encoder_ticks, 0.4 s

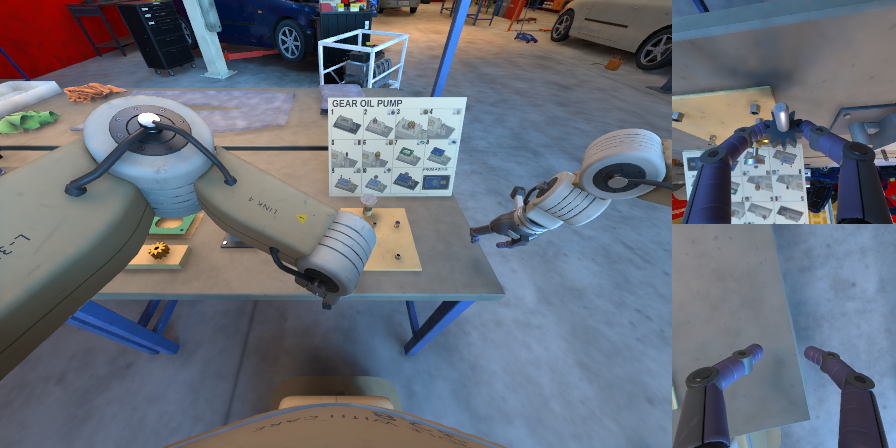R joints 102 56 -107 106 -70 -16 -117, 455 -392 56, 34 -9 -94, -25 -97 0, 44, tips 0 -31 146, 0 30 147. L joints 101 -17 -113 101 -80 -34 116, 415 -1 55, 64 -6 -77, 9 100 0, 29, tips 0 23 145, 0 -23 146. Torso joints 429. Base. Head 0 48. Camera 107 -2 516, 67 0 -75, 0 -100 0
3204,2683,829,3259,1248,1861,719,44,0,-31,146,0,30,147,3194,1860,766,3199,1133,1663,3369,29,0,23,145,0,-23,146,429,0,0,2048,2050,2595

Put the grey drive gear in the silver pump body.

3202,2683,829,3258,1250,1859,718,44,0,-31,145,0,30,147,3300,1876,776,3267,1143,1751,3365,15,0,8,140,0,-1,138,431,0,0,2048,2050,2595
